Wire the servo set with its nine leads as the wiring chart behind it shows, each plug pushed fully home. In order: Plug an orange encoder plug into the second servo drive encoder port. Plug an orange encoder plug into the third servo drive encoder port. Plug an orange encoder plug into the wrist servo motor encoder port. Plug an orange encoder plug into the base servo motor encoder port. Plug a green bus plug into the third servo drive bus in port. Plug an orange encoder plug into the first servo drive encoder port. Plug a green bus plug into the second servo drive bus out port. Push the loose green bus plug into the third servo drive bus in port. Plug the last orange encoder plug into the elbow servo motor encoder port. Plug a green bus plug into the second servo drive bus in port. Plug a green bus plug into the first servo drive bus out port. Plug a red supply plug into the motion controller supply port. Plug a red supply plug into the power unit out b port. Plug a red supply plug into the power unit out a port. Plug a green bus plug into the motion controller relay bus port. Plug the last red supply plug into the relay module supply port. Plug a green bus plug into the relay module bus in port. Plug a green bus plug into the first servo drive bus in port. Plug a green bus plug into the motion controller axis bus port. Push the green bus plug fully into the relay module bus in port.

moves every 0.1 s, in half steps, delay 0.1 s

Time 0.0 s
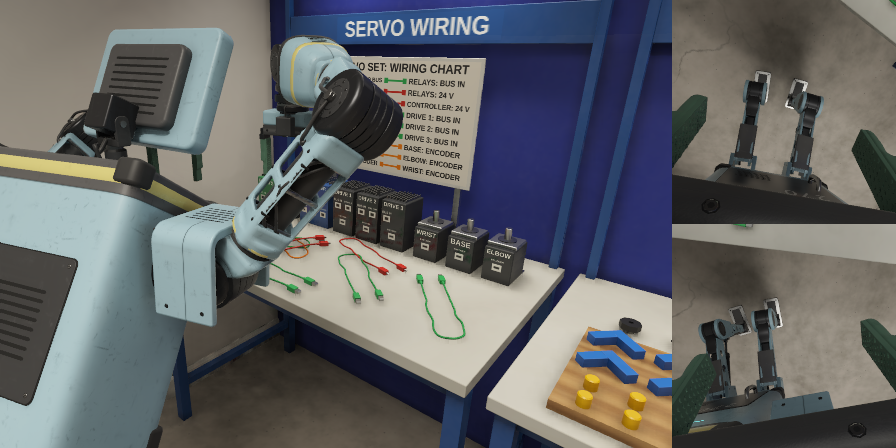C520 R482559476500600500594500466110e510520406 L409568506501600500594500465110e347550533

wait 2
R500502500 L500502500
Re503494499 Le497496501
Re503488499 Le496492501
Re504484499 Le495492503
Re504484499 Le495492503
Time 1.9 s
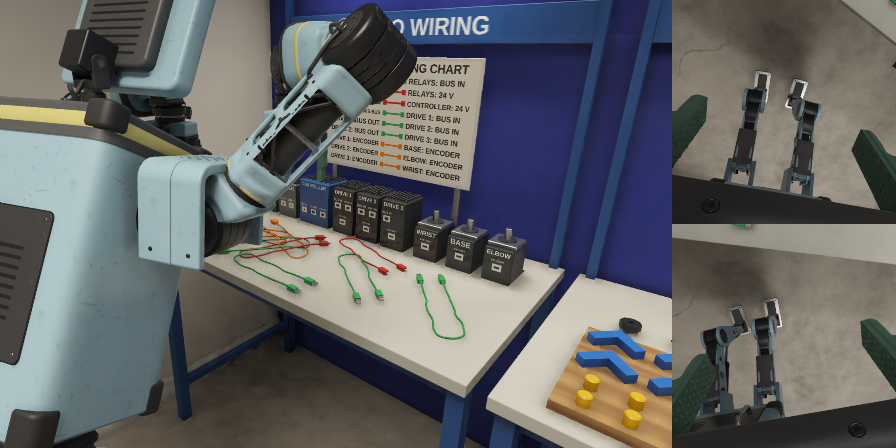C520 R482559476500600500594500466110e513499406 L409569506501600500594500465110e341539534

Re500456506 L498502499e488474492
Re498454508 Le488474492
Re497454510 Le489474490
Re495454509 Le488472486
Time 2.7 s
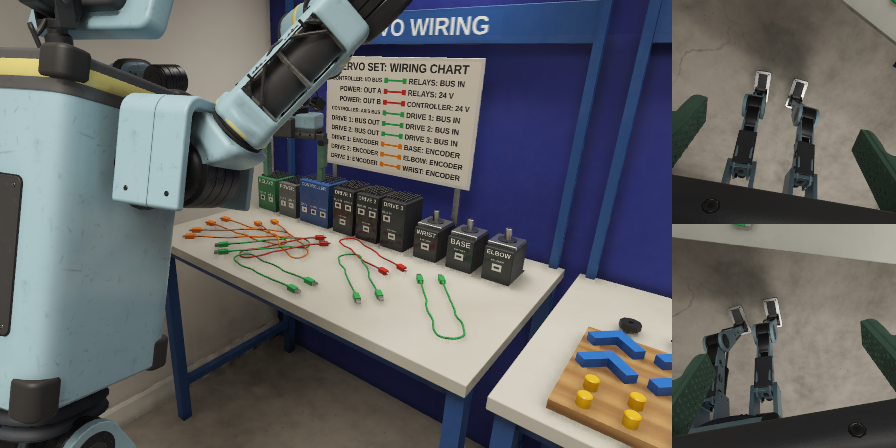C520 R482560476500600500594500466110e512480410 L409569506501600500594500465110e336527530

Re494478504 L500498500e494482487
Re495482503 Le495486490
L498498499
R500496500e496492499 Le497492495
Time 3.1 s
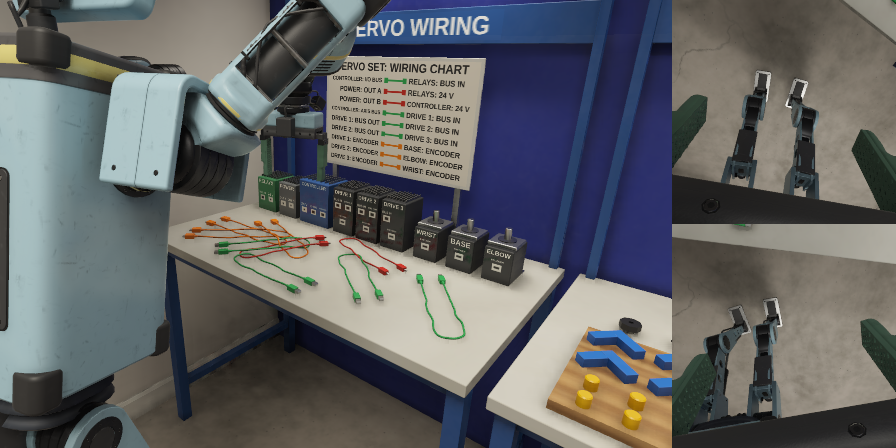C520 R482559476500600500594500466110e510475411 L409569506500600500594500465110e335524527

hold
hold
R501502498
hold
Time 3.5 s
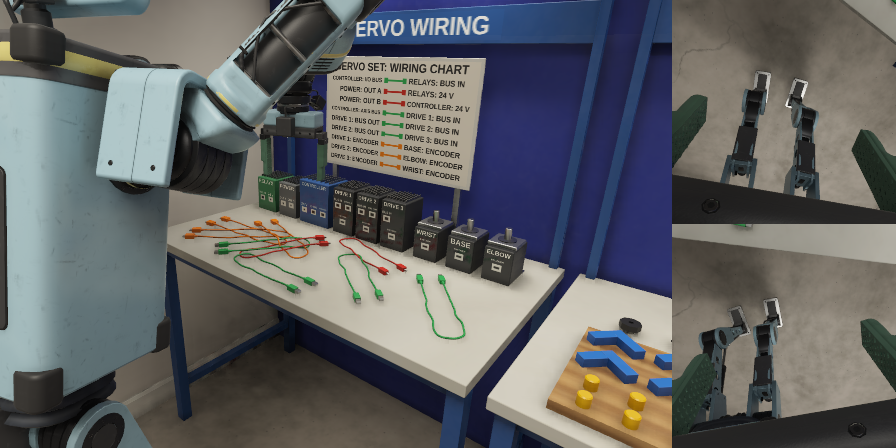C520 R482559476500600500594500466110e510474411 L409569506500600500594500465110e335523526

hold
hold
B504502498
B511505494
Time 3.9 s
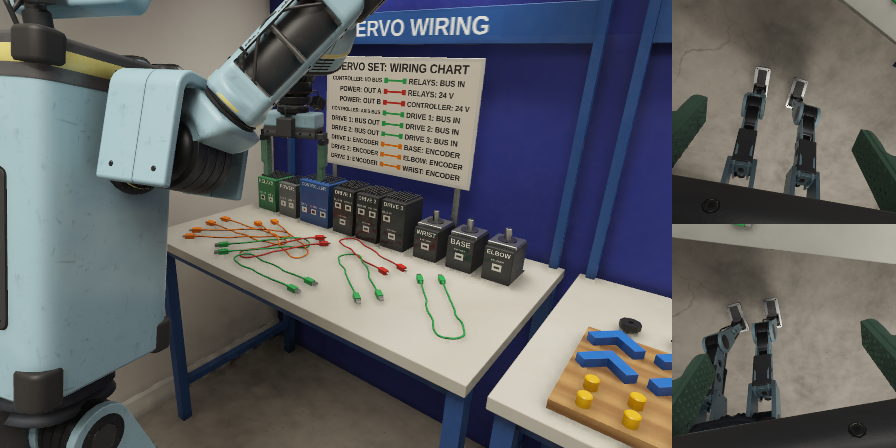C520 R482559476500600500594500466110e510475411 L409568506501600500594499465110e335523526

B521509488
B530513483
B538517478
B546520474
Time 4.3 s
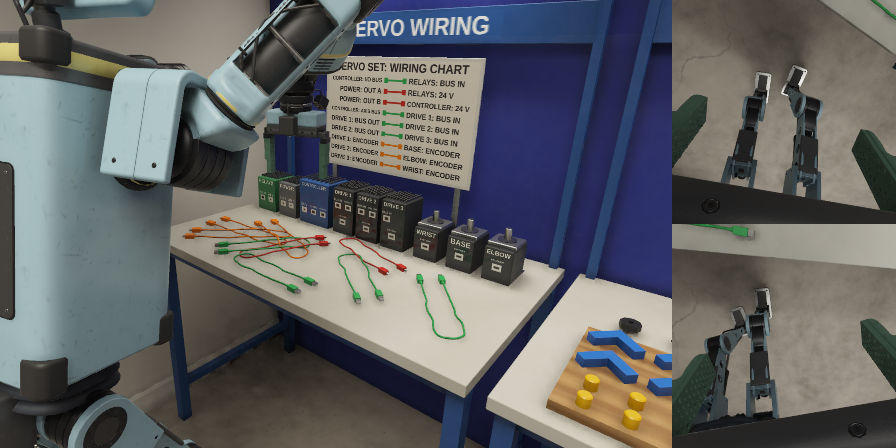C520 R483559481500600500593500463110e509475416 L412568514501600500593500462110e338523537

B551522471
L501500503 B556524469
B559525467
B562526465
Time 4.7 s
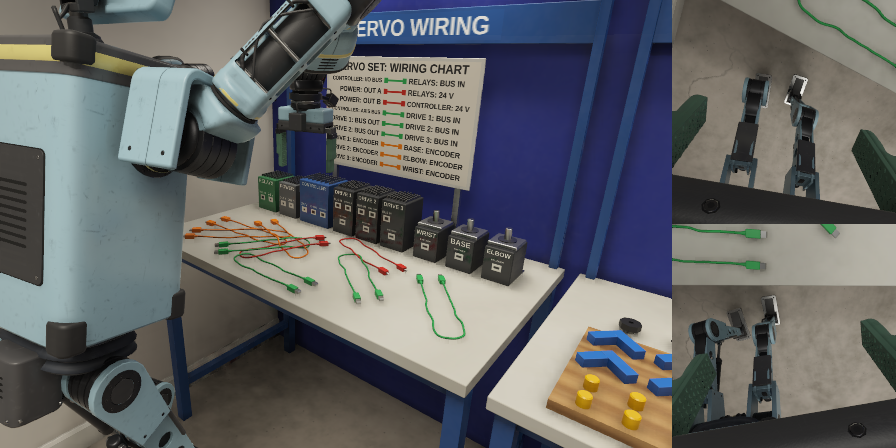C520 R487559497500600500589500455110e508475429 L419568536501600500589500454110e347523565

B562526465
B560526466
B557525468
B553523470
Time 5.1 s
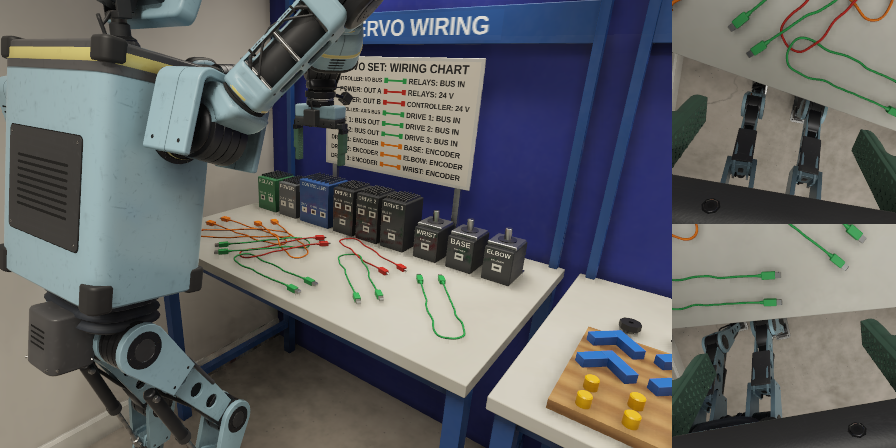C520 R494559516500600500584500446110e507475447 L431569562501600500584499445110e362523599

B548520473
B541517477
B533515481
B525511485
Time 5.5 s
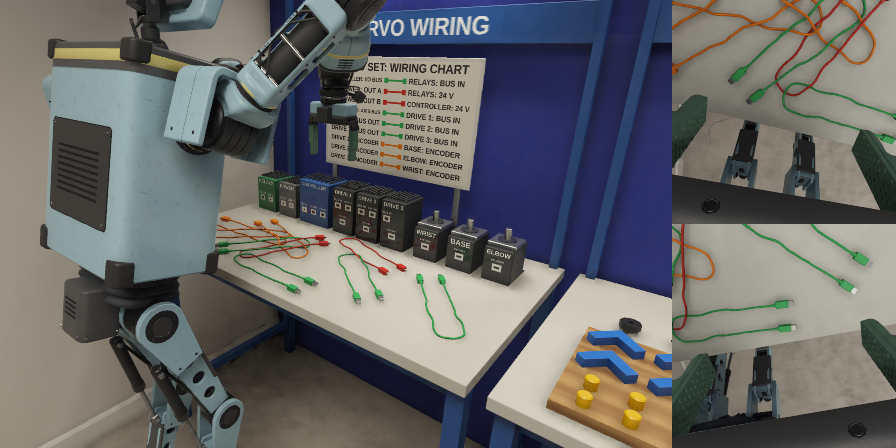C520 R502559531500600500579500439110e509475460 L442569582501600500579499438110e377523623

B516507491
hold
hold
hold
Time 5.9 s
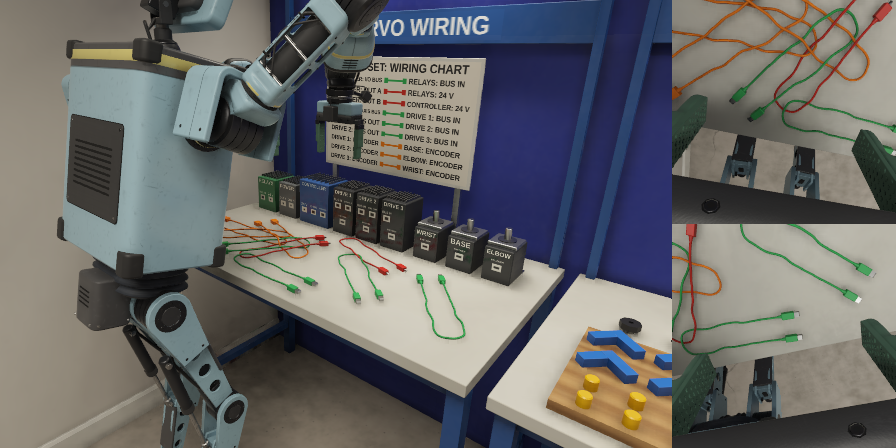C520 R505559536500600500577500437110e509475465 L446569589501600500577499436110e383523632

hold
hold
hold
hold
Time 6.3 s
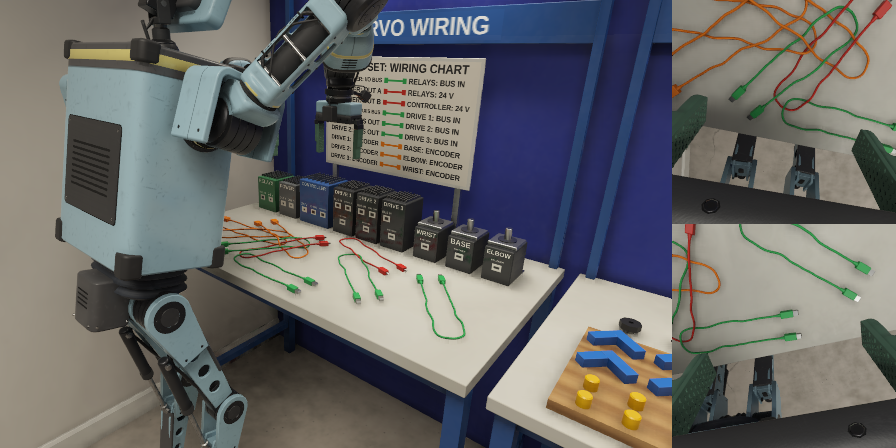C520 R504559535500600500577500437110e509475464 L446568588501600500577499436110e382523632

hold
L518522497506506496460
L539550496509512490460
L559574494514518488460
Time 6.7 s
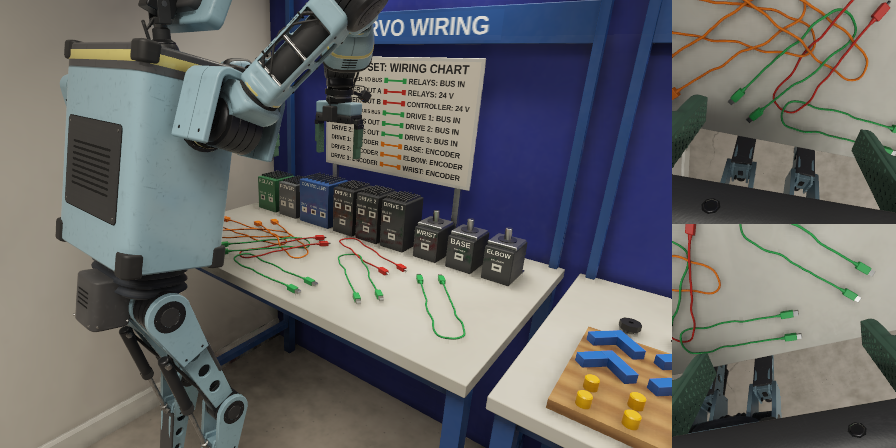C520 R504559535500600500577500437110e509475464 L447570588502600502576499435107e383523632

L571586494518522483460
L576594491518524478460
L579594490518524478470e543544478
L579594490518524477500e542544474
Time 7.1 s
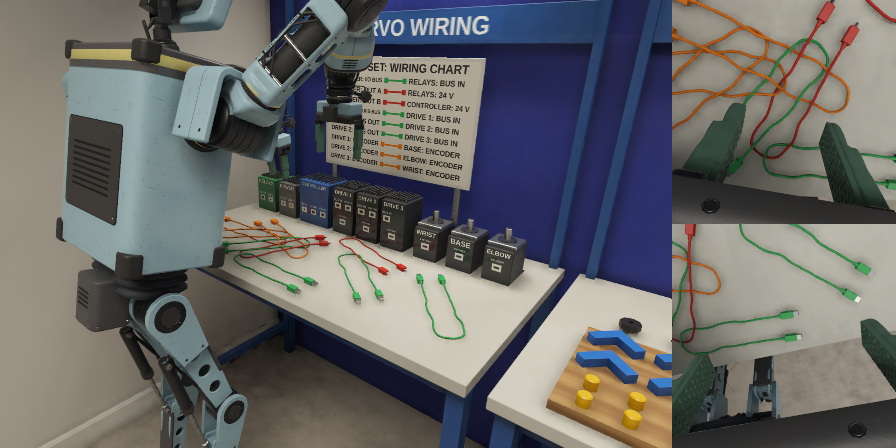C520 R504559535500600500577500437110e509475465 L462588586515598512565500424050e393532628

L581594491516524476500e537552472
L579594490514526475500e533558471
L575596489513524475500e529560470
L564594492509520480500e523560470
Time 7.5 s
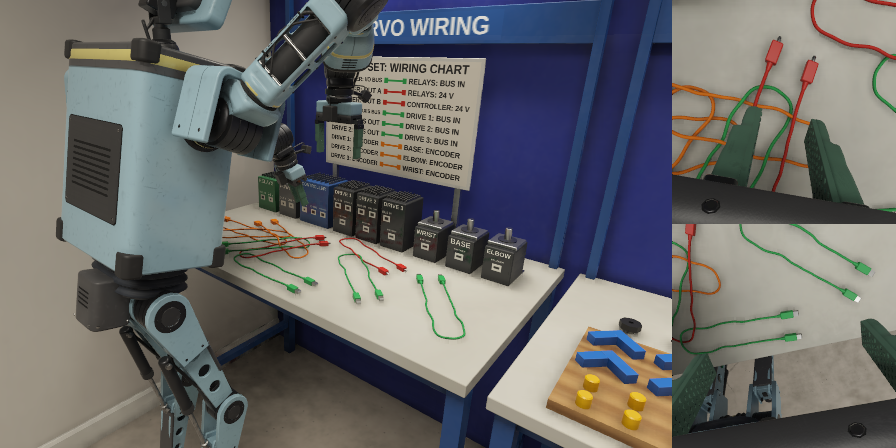C520 R504559535500600500577500437110e509474465 L480609584534592519550500413034e402543622

L550586495507514485500e518556472
L529574501e509546478
L514560502501502496500e505536485
L508530502
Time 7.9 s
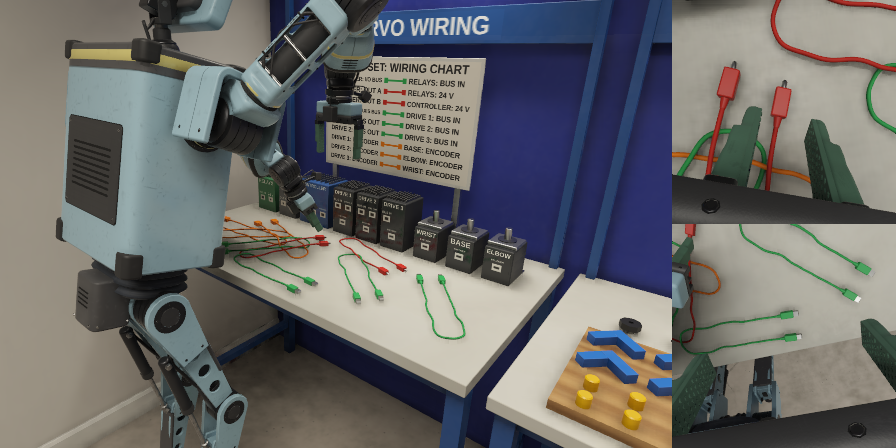C520 R504559535500600500577500437110e509475465 L490628583545587520541500409034e406555615

L501512503
hold
hold
L508518507
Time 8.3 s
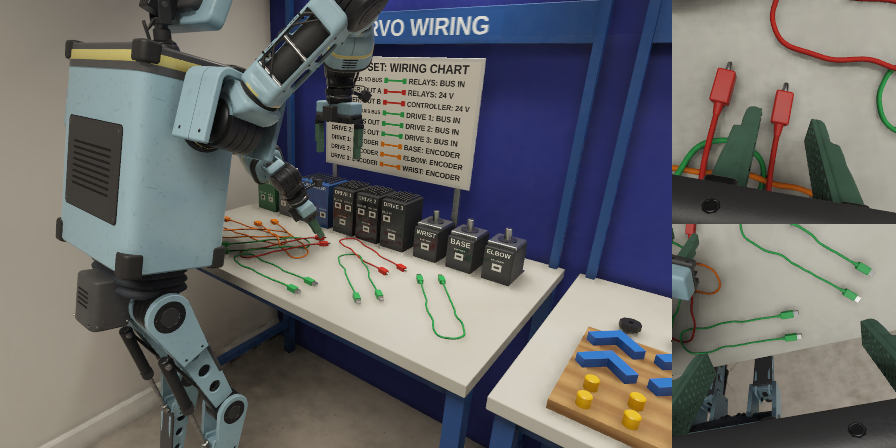C520 R504559535500600500577500437110e509475464 L492632584546587520540500408034e407558614

L519536513498498499500
L520542511
L513532506
L505520504
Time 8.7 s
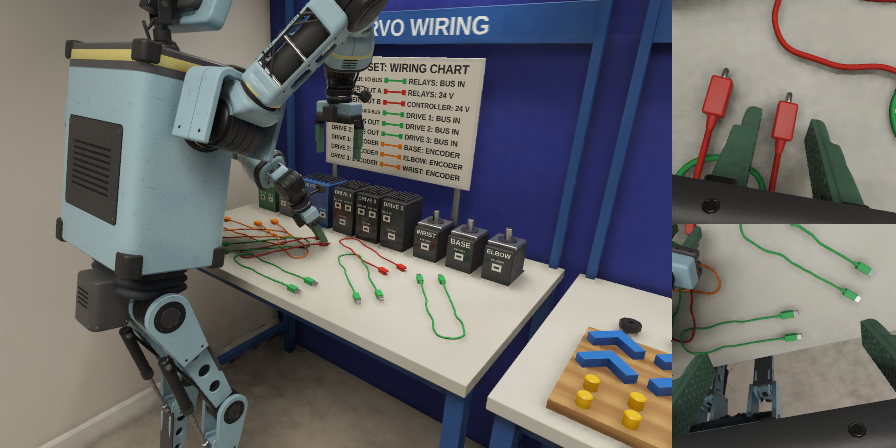C520 R504559535500600500577500437110e509475465 L495638586546587520541499409034e408562612

L502510501
hold
hold
L500500500500500500466
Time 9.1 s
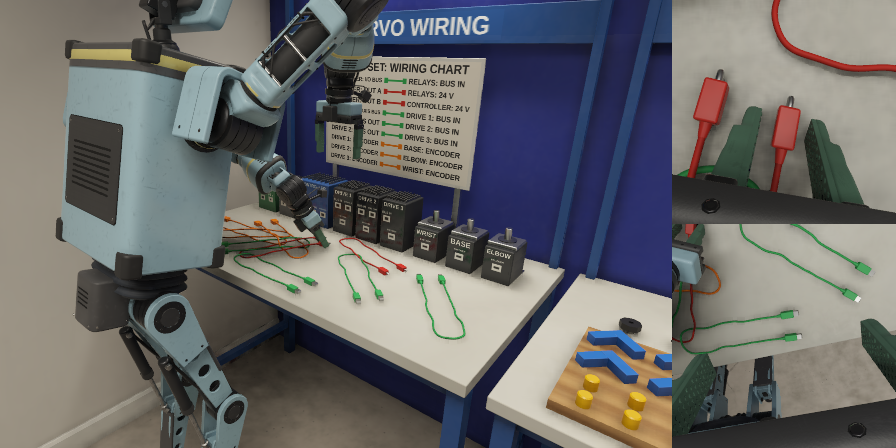C520 R504559535500600500577500437110e509475464 L495641586546587520541499409034e408564610

hold
hold
hold
L500496500
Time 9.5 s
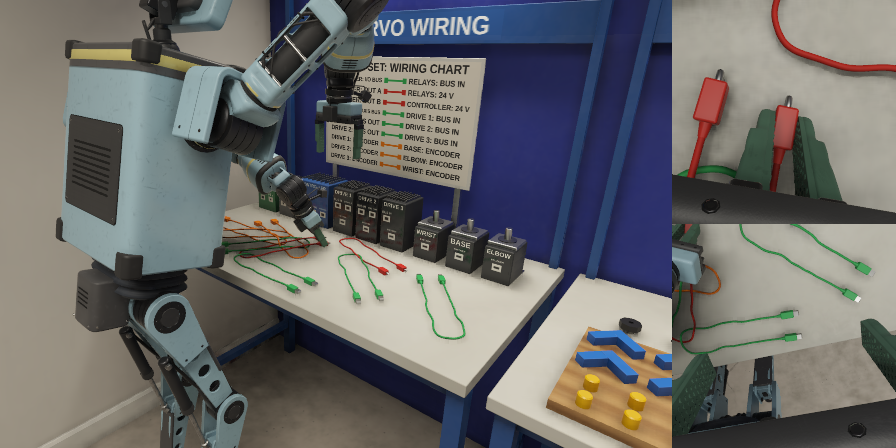C520 R504559535500600500577500437110e509475464 L495641586546587520541499409015e408564610

L498480499
L498460499e500472513
L496446501e499462516
L492446498
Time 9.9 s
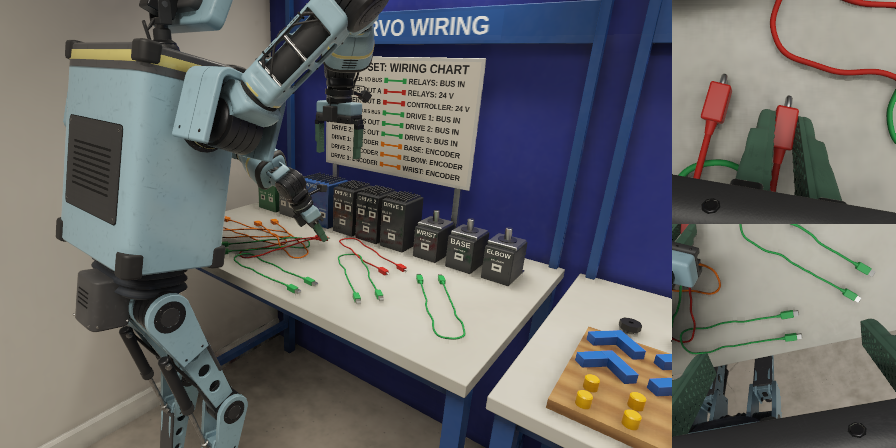C520 R504559535500600500577500437110e509475464 L495635586546587520541499409015e408561612

L494466498
hold
hold
R500500500
L501496496500502500500
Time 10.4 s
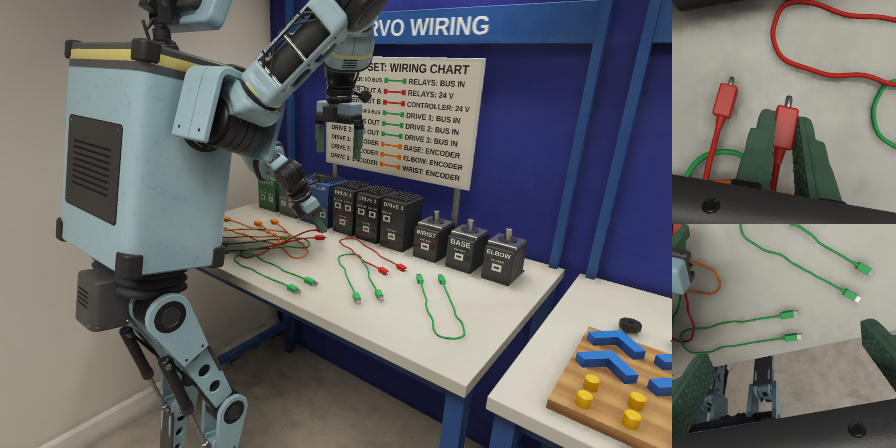C520 R504559535500600500577500437110e509475465 L494629586546587520541499409015e407556614

L504482476502512501500
L507466452502522501500
L511450428500534500500
L512446405500542500500e528462486
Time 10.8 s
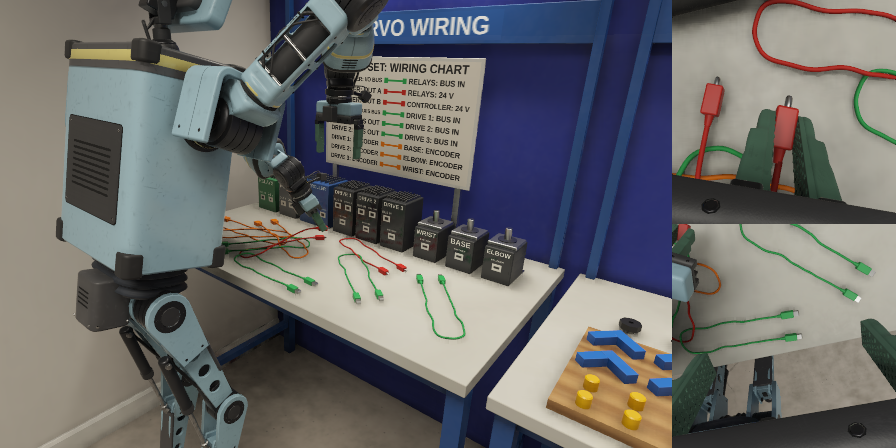C520 R504559535500600500577500437110e509475465 L495625580547587517533500406015e408554614

L510470392502546501500e534474473
L506500384500548500500e536498461
L504524386500544500500e533516456
L500540392500544500500e530526453
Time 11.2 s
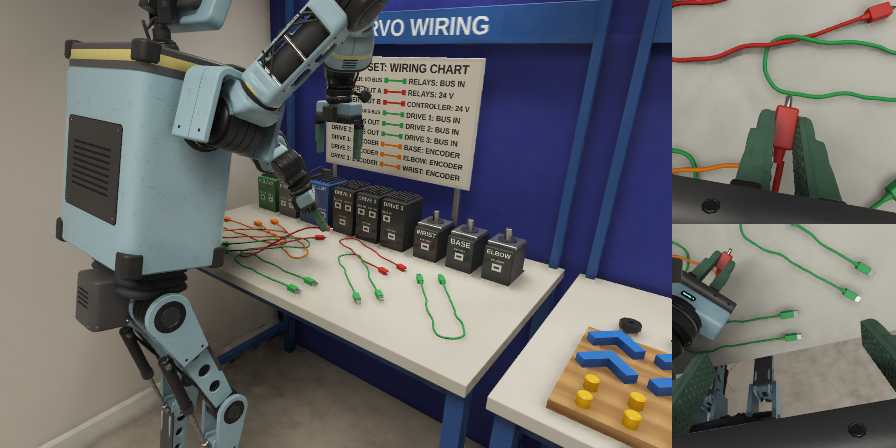C520 R504559535500600500577500437110e509475465 L497619557550587500499501400015e415549608

L492550409498544499500e521528463
L487548430498544499500
L483552448497544501500
L483550463497538501500
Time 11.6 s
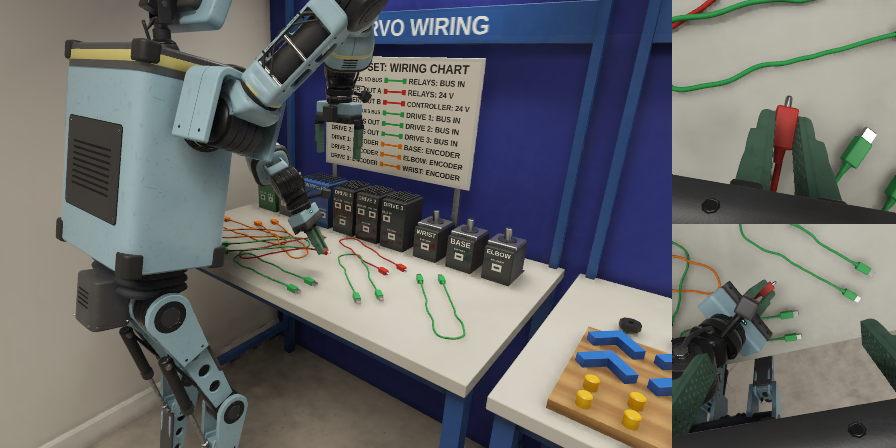C520 R504559535500600500577500437110e509475465 L496629537547586484466501406015e420555600

L488546479500524500500
L496540492500510500514
L498524499500502500500
hold
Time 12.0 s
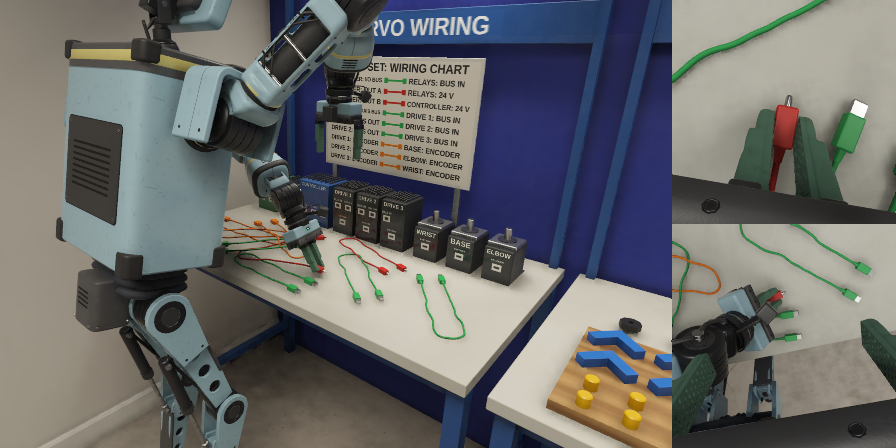C520 R504559535500600500577500437110e509475465 L493639532543587474449500414023e420560597

L499500502
L499498502
L497484503
L492466504500500500505e501474515
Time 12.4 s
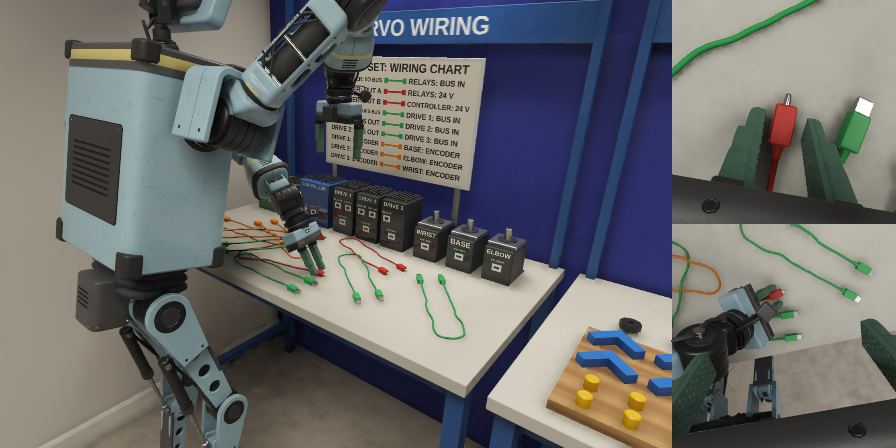C520 R504559535500600500577500437110e509475465 L493640532543587474449500414029e420560597

L489462507
L489468509
L492482506
hold
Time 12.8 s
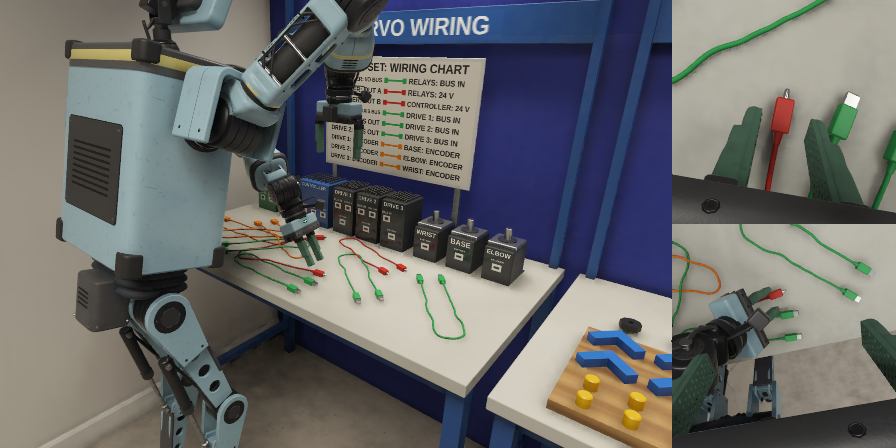C520 R504559535500600500577500437110e509475465 L491633533543586474449500414034e419555601

hold
hold
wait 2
R511524493503490497460e524526485 L486486523501490503500
R522550484509480492460e539548471 L469472549503478505500
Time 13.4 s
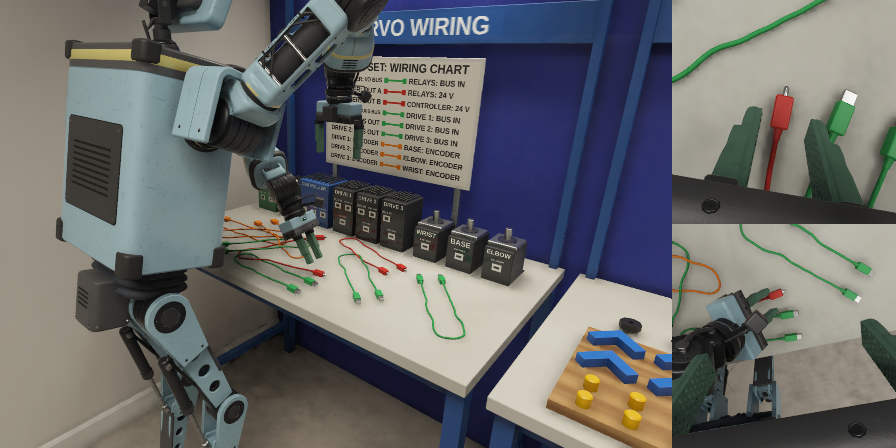C520 R504559535500600500577500437110e509475465 L491632534543587474449500414034e419555601

R533572477515474492460 L457460574503470505500
R540586473518466491460 L446454588504464508500
R541594471520462490460 L442450594503460509500e445458564
R541596471522462490460 L439448596501460509500e442454561
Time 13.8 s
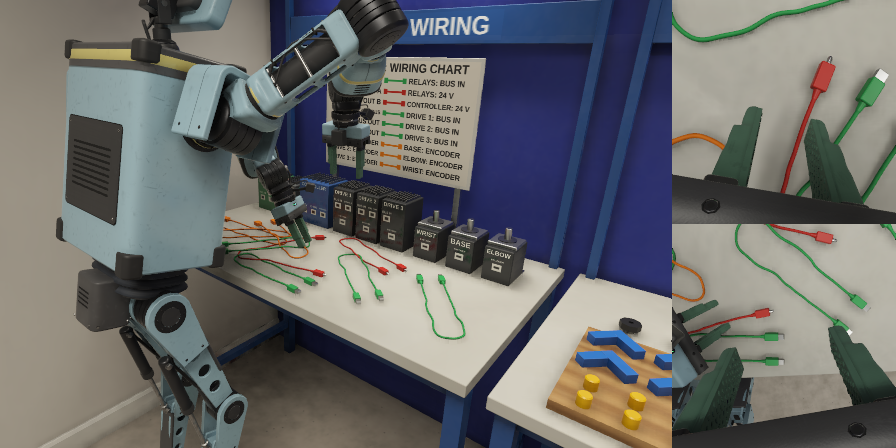C520 R511574531505599510588500453058e518487456 L482624548544589486468500405034e411549613

R542598469522462490473 L438446598501460509500e436454559
R540598469523462493500 L437448595501460511500e433456552
R540594469523462495500 L437448595501460511500e428454546
R540594469522462497500e489586437 L439448596501460511500
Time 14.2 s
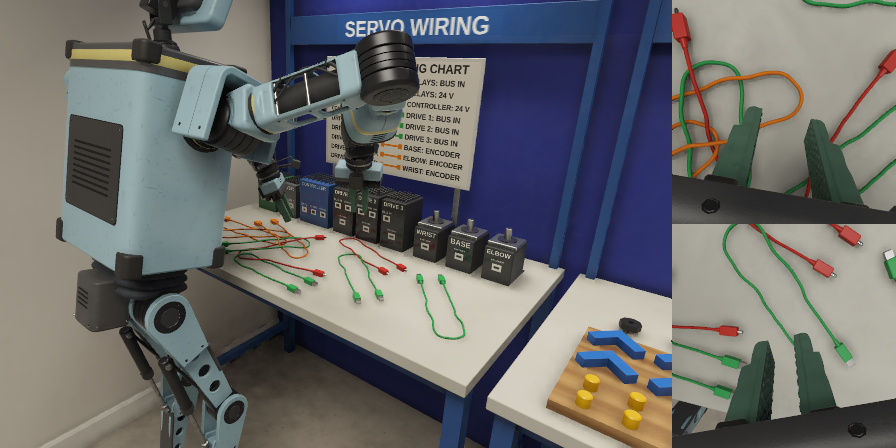C520 R520596524505596529598501481017e523508440 L468612570540592499498500400034e397540626

R537592472521464499500e489558463 L441452590499462510500
R533586475520468498500e495548477 L445456583499466510500
R527586482515474499500 L454464569499472508500
R520584490513480500500e478624463 L465468554498476506500
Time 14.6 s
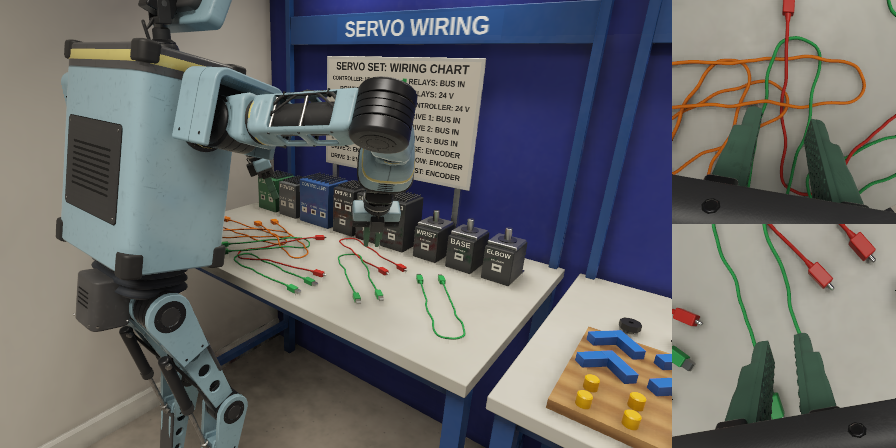C520 R527616518495590544600501509017e521524430 L455601589533594509526500404034e380530633

R512576496508488501500e468634469 L477482532498484506500
R503558503e470608484
R500534506
hold
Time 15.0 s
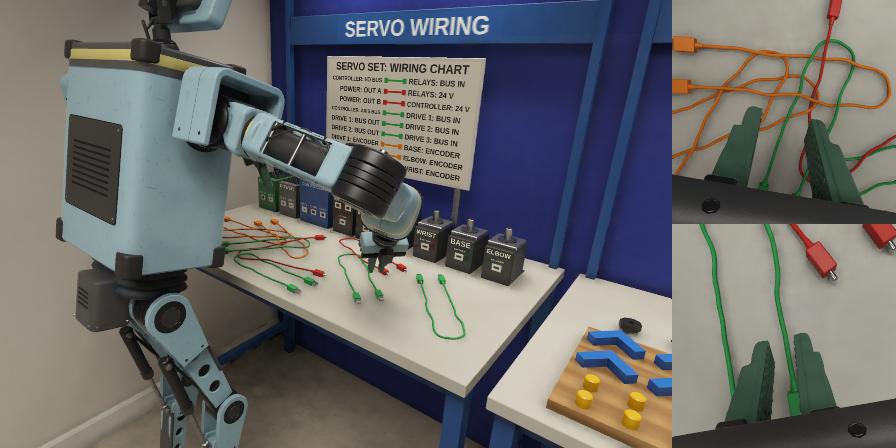C520 R529632518490586549598500519017e515550424 L450597597529595512538500407034e373527635

hold
L500500500
R500502500
R498514499
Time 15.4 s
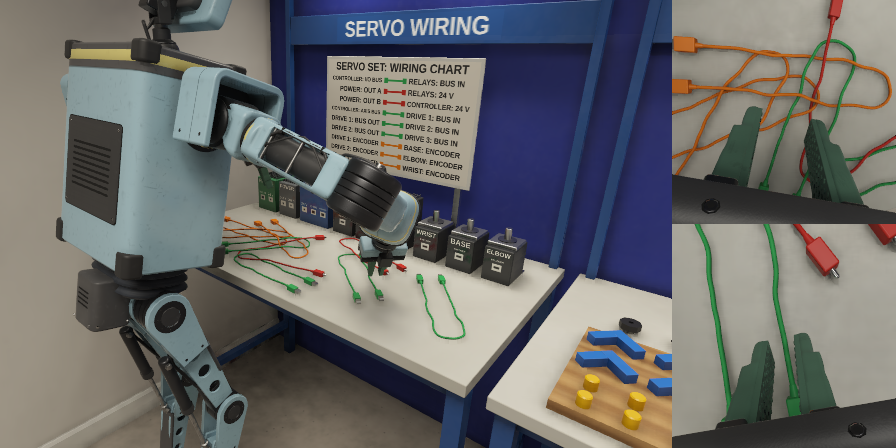C520 R529634518491587549598500519017e515553424 L450597597528595512538500407034e373527635

R497530501500502500500
R497536503500504500500
R498532506
R499522504
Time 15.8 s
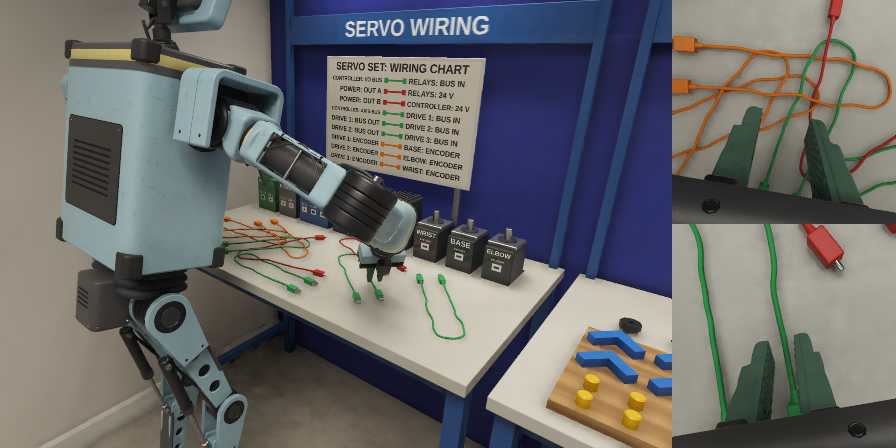C520 R529639519491587549599500517017e513559424 L450597597528595512538500407034e373527635

R500512500
R500504500
hold
hold
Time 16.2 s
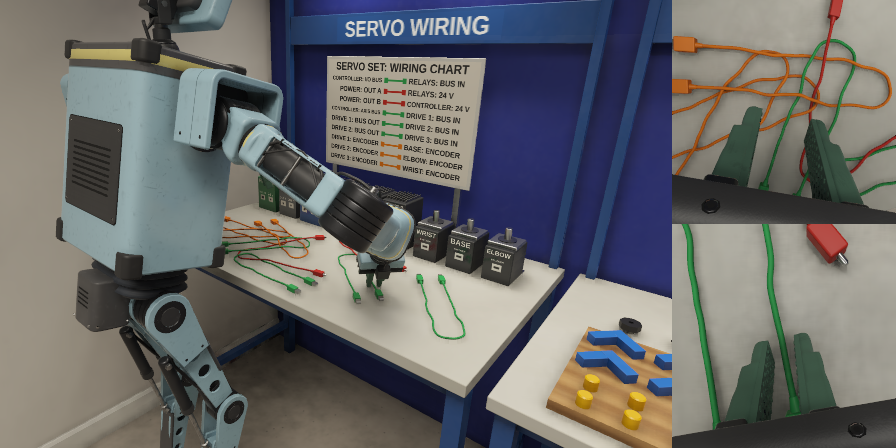C520 R529642519491587549599500517017e512562425 L450597597528595512538500407034e373527635

R500500500500500500483
hold
hold
hold
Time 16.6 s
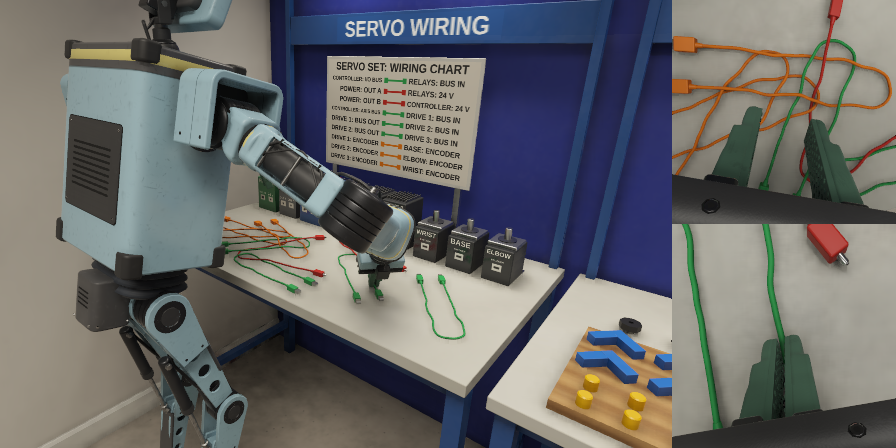C520 R529642519491587549599500517004e512562425 L450597597528595512538500407034e373527635

R500492500
R500470500
R507454504500502500500
R527462513498508499500
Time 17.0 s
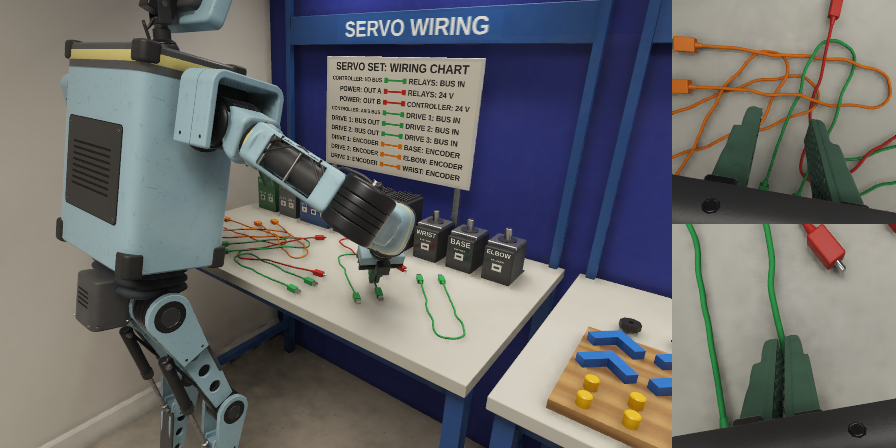C520 R529638519492587549599500517004e512560425 L450597597528595512538500407034e373527635

R545476523500512500500
R556490527500516500500
R562498529500518500500
R564500529500518500500
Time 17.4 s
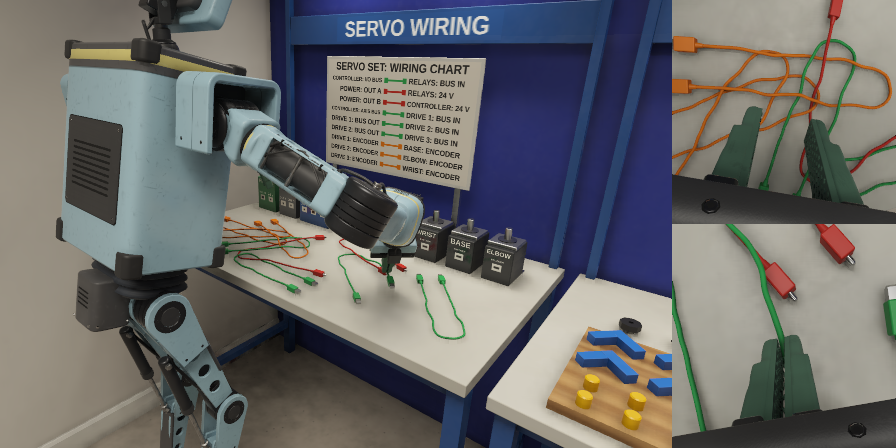C520 R539634524496587549600500507004e514562427 L450597597528595512538500407034e373527635

R560502528500518500500
R555510524501518498500
R544522519501514498500
R522534509
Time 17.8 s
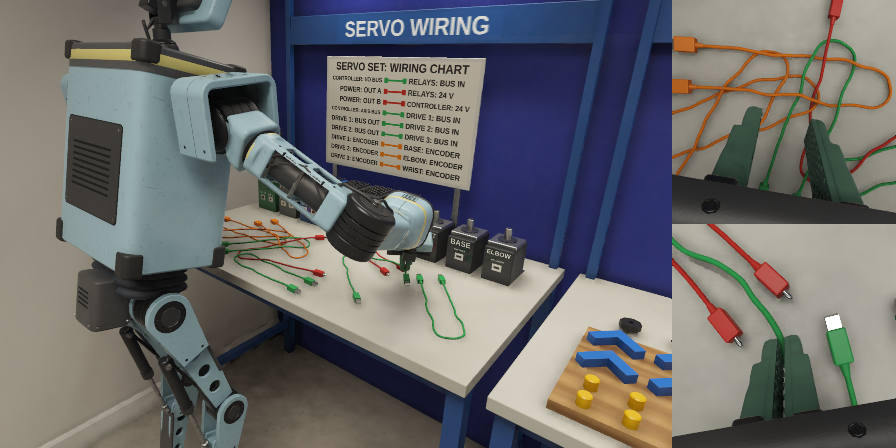C520 R552635530503587550600500494004e514571435 L450597597528595512538500407034e373527635

R506538502
R500522500
hold
R500500500
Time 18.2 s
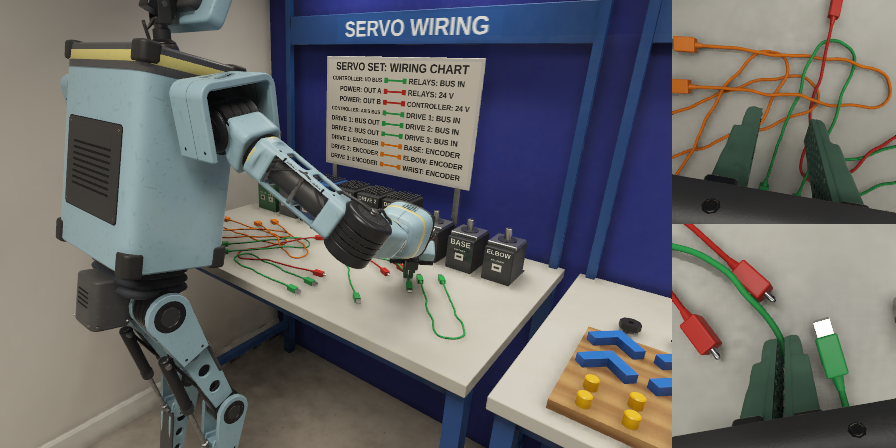C520 R553641531504587550600500492004e513576438 L450597597528595512538500407034e373527635

hold
hold
hold
R500500500500500500516
R500496500
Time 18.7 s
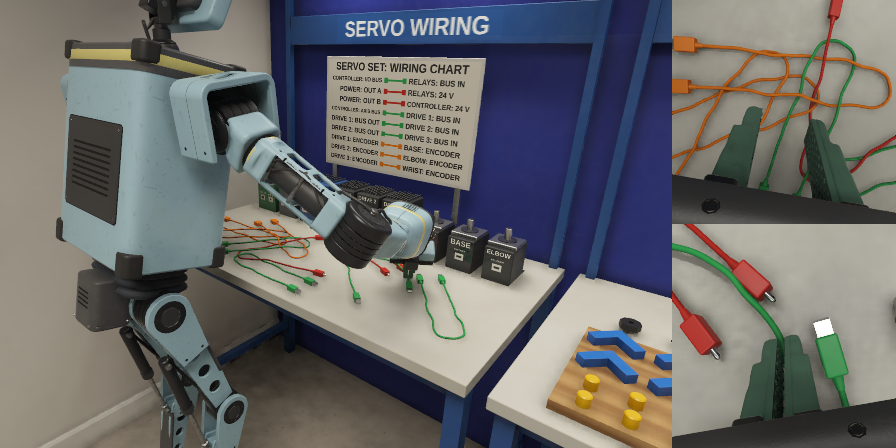C520 R553641531504587550600500493004e513576438 L450597597528595512538500407034e373527635

R501480498
R500462494
R498448493
R499442491
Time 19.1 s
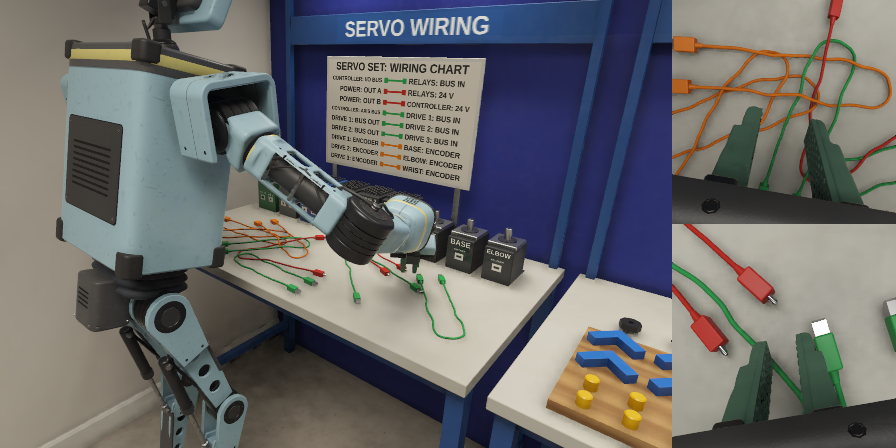C520 R553635530504587550600500492020e514573437 L450597597528595512538500407034e373527635

R499448491
R499460496
R501478498
hold
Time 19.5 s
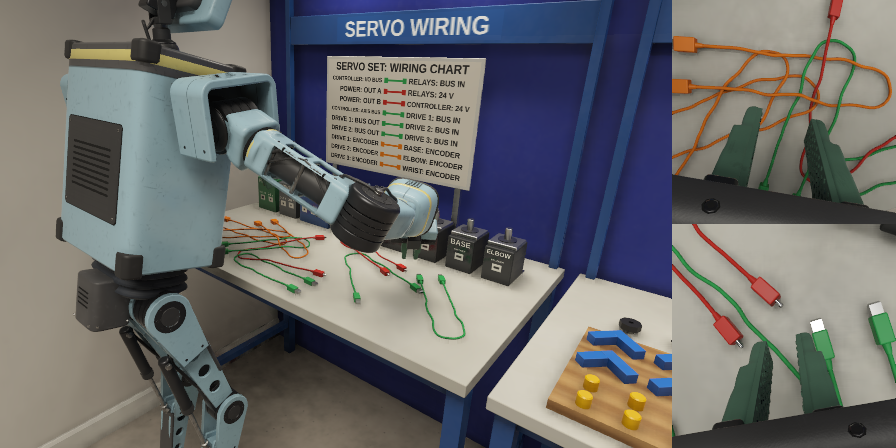C520 R553625529504587550600500492020e516566433 L450597597528595512538500407034e373527635

hold
hold
R484500524500504500497
R465498549500506500500
R451498572500508500500
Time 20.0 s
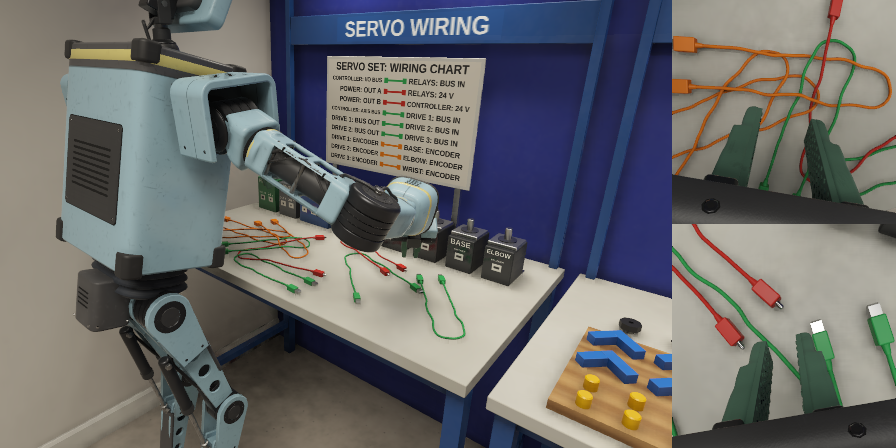C520 R552625530504587549600500491019e516566434 L450597597528595512538500407034e373527635

R440498586499510502500
R433498594499510502500
R435498596500510500500
R435498596500512500500
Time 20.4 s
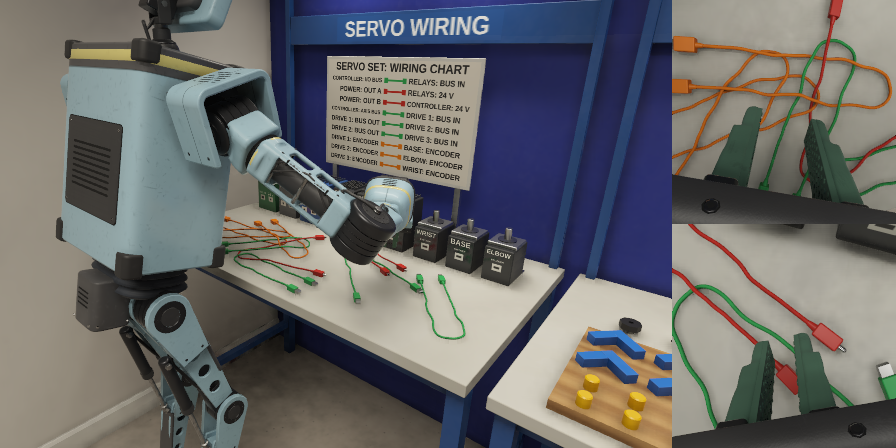C520 R540624548507587549599501485017e516578447 L450597597528595512538500407034e373527635

R433498596500512500500
R433498596500512500500
R435498596500510500500
R435498596500510500500
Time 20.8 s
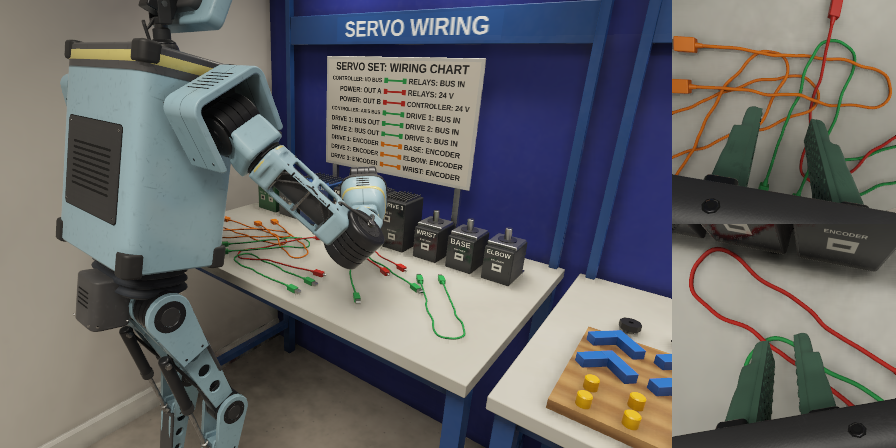C520 R525623570512587548597501475017e512590467 L450597597528595512538500407034e373527635

R435500595501510498500
R445518583501510498500
R459538568500508500500
R480550542
